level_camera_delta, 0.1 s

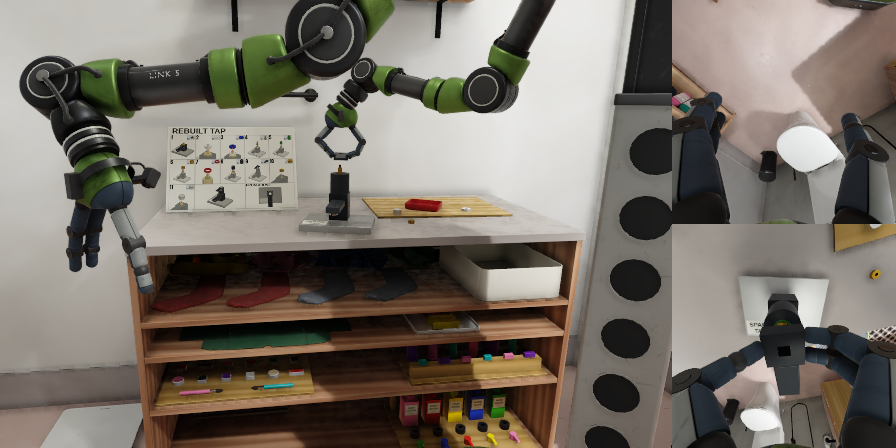R 15 148 1349, 0 100 0, 100 0 -4, 35, tips 0 -26 128, 12 26 130, -12 26 130. L -293 215 595, 0 100 0, 81 0 -58, 126, tips 0 75 145, 12 -74 147, -12 -74 147. Base. Camera 344, 0 24 97, 100 -1 0

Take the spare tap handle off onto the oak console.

R535508518500493500486t500507497i500495498m500493498 L500500500 B500500500
